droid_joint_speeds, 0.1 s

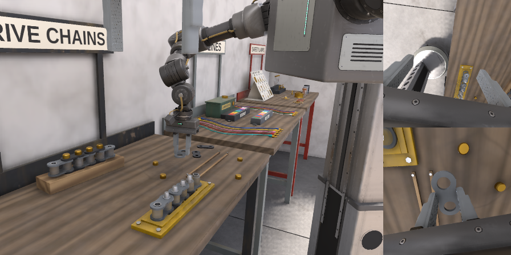R joints 73 38 -111 115 -67 -26 98, 384 -253 88, 1 0 -100, 92 -40 1, 32. L joints 140 43 -136 109 -71 30 -164, 481 380 448, -1 0 -100, 77 -64 0, 110. Torso joints 932. Base. Camera 470 760 440, -11 -96 -25, -99 11 3

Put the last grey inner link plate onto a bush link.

[-0.01, -0.70, 0.09, 0.03, -0.39, -0.03, 1.15, 1.00, 0.00, 0.00, 0.00, 0.00, 0.00, 0.00, 0.00, 0.00, 0.000, 0.000, 0.000, 0.00]
